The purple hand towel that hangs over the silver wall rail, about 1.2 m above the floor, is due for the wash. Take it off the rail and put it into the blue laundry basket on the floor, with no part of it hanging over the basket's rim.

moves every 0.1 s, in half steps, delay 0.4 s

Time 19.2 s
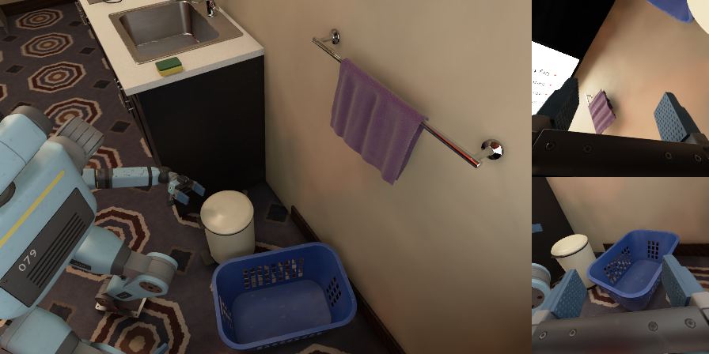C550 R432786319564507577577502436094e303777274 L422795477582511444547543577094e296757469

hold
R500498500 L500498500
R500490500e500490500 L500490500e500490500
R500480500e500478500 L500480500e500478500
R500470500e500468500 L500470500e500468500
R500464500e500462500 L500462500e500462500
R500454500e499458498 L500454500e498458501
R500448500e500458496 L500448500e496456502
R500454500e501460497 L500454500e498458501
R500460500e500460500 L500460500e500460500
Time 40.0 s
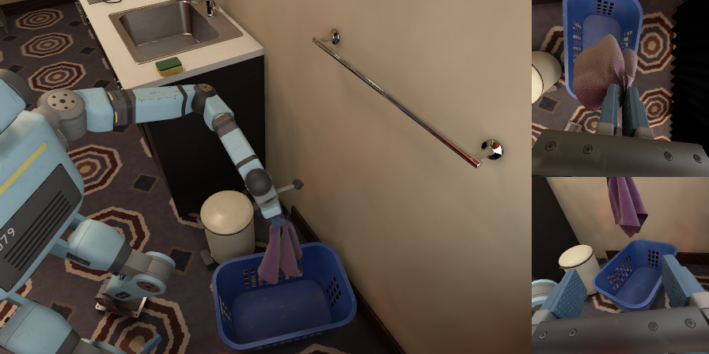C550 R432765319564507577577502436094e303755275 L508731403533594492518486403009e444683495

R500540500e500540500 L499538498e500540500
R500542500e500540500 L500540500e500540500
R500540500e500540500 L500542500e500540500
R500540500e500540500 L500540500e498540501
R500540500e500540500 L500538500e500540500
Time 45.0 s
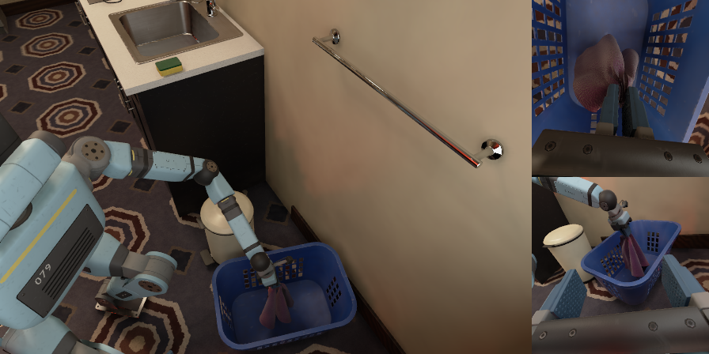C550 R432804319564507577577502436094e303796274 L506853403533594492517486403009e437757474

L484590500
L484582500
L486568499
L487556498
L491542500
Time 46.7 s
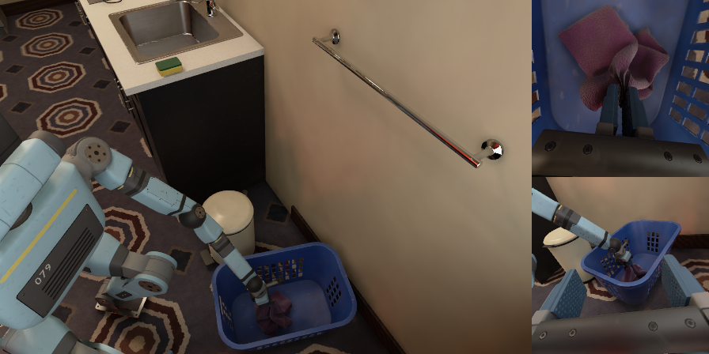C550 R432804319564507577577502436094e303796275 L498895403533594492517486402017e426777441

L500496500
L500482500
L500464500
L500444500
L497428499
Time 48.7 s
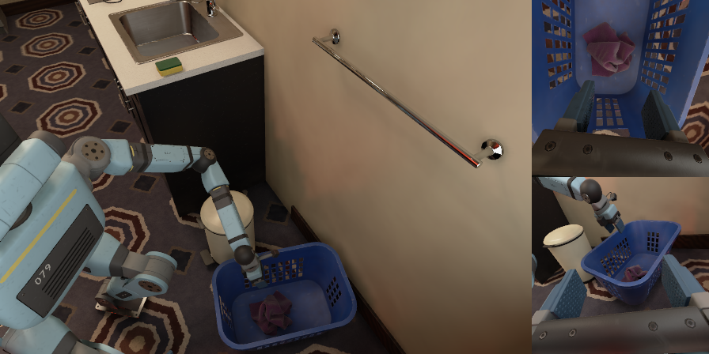C550 R432804319564507577577502436094e303796275 L492834404534594492516486402060e435749489

hold
hold
hold
hold
hold
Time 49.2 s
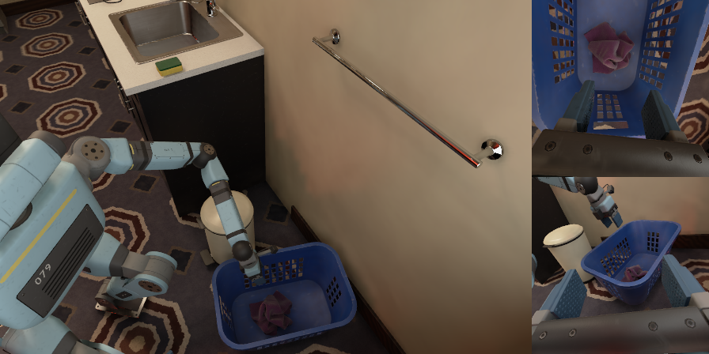C550 R432804319564507577577502436094e303796275 L491828405533594493516486402060e435747492

hold
hold
hold
hold
hold
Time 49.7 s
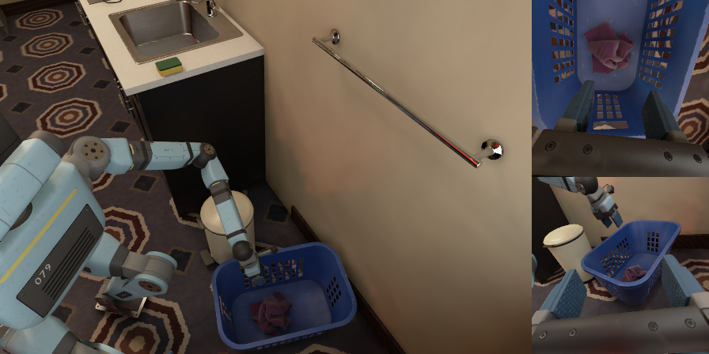C550 R432804319564507577577502436094e303796275 L491828405533594493516486402060e435747492

done
